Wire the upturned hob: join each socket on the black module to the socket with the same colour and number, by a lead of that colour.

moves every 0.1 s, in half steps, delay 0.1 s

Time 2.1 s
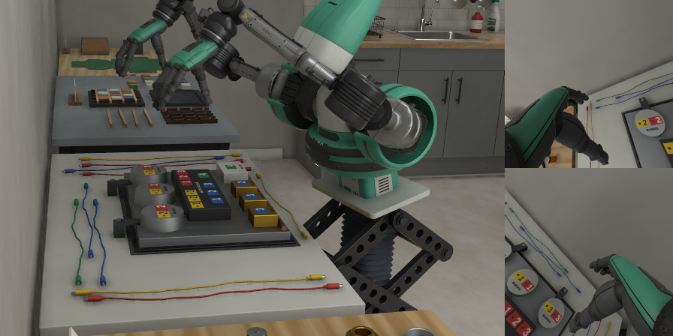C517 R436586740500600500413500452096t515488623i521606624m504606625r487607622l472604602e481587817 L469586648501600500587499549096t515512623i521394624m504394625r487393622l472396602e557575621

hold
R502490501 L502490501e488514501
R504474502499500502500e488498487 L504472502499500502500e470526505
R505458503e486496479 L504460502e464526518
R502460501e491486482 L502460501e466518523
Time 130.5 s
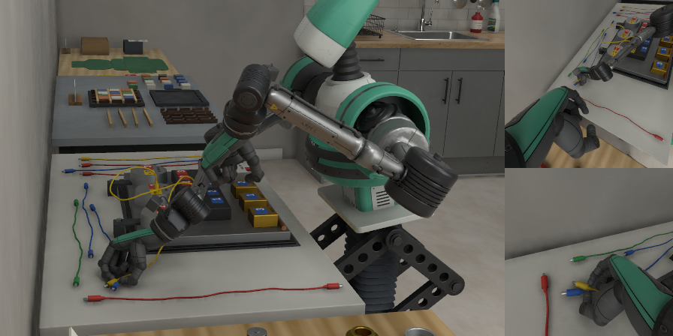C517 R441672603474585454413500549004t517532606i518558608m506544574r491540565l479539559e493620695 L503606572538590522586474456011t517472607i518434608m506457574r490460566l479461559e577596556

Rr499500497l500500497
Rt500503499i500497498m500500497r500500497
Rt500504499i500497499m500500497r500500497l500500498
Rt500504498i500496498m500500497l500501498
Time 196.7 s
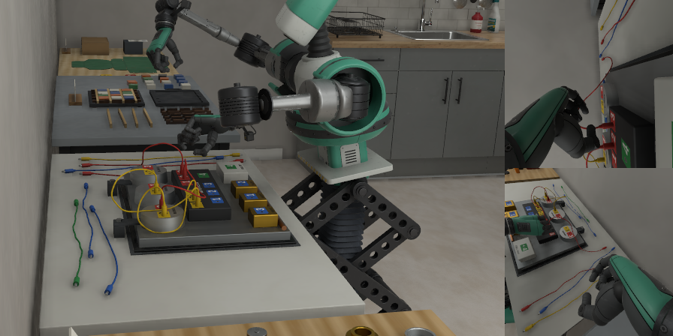C517 R442602832544589492436525428011t517528607i517566608m506543574r490540566l479539560e502590887 L465638752457564437588516456012t518472606i517434608m507457574r490459566l478461560e499594688

R427498423492564503500 L508406488522504478500e526474448
R428504421491572504500 L510400462527504473500e543476428
R428512421490574506500 L516402443528504472500e558480413
R427522423490574506500 L522412421529504470500
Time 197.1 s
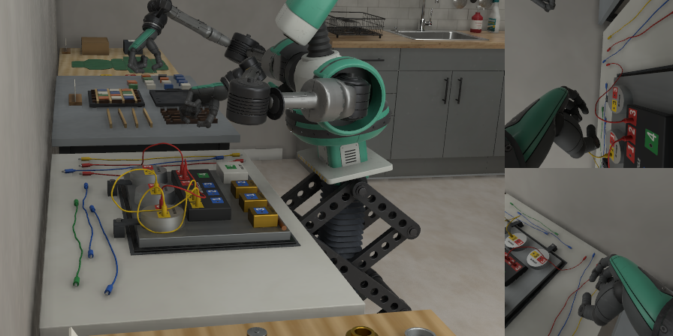C517 R425603814532589468408520466011t517528607i517566608m506543574r490540566l479539560e495590883 L468619746468581451589508455012t518472606i517434608m507457574r490459566l478461560e507589674

R429530424492574507500 L525424403530502468500
R432542425494574508500 L529442389532500467500
R436552427494574508500 L530454383532500467500
R440564432495574509500 L532466379531498466500
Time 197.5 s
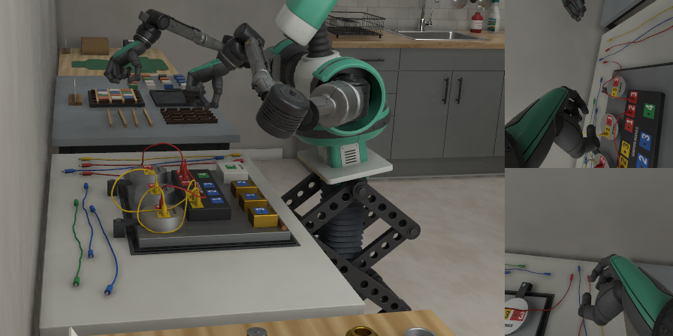C517 R410611798505589454403515517011t517528607i517566608m506543574r490540566l479539560e487591876 L474606725488595472589498455012t518472606i517434608m507457574r490459566l478461560e529591654

R447574437497574510500 L533476378531496466500
R454586445499574511500e445516432 L534484376531496466500e618506461
R461596453501574512500e446522421 L532490375531496466500e607500474
R467602463501574512500e449532411 L532494375531494466500
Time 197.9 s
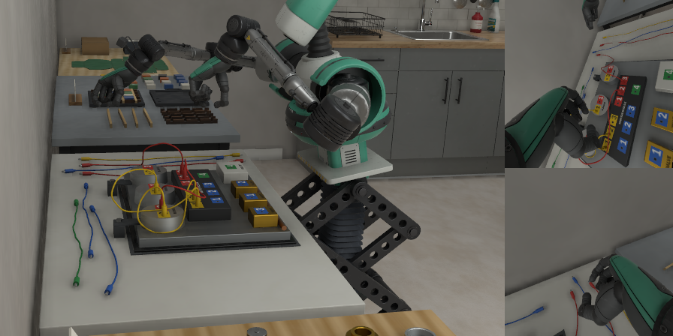C517 R399628786475587459424508564011t517528607i517566608m506543574r490540566l479539560e476595862 L483602699512599495588487455012t518472606i517434608m507457574r490459566l478461560e554593645

R475608469504574511500e454540400 L534498376531494466500
R482612478504572509500e462546393 L533502378530492468500
R488612483505564507500e475550395 L534508380527492469500
R494604490504546504500e488548418 L531514395518494478500
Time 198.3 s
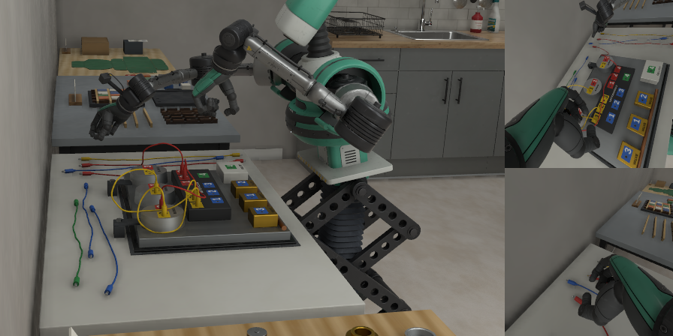C517 R393651782452586480464502593011t517528607i517566608m506543574r490540566l479539560e468604841 L491602674534592518587477456012t518472606i517434608m507457574r490459566l478461560e567592644

R496588494503528504500e497540445 L525516416511496488500
R498562499501514503500 L516518446
R500540500 L509516469
R502518501500502500500 L505510487
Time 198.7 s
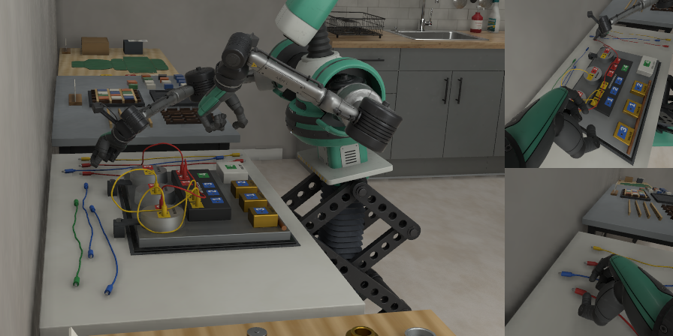C517 R393665781448585488477500597011t517528607i517566608m506543574r490540566l479539560e468611833 L495605661538589523586475456012t518472606i517434608m507457574r490459566l478461560e571592644

hold
hold
hold
hold
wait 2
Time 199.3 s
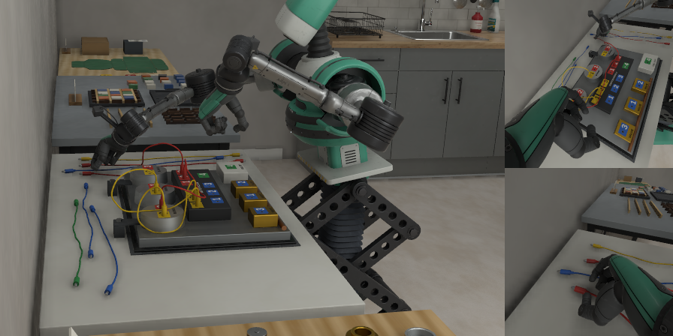C517 R393666781449585488478500597011t517528607i517566608m506543574r490540566l479539560e468611832 L495606660538589523586474456012t518472606i517434608m507457574r490459566l478461560e571592644

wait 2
R498502499
R496504500
R496506500 L500498500
R495506497
R495506497500502500500
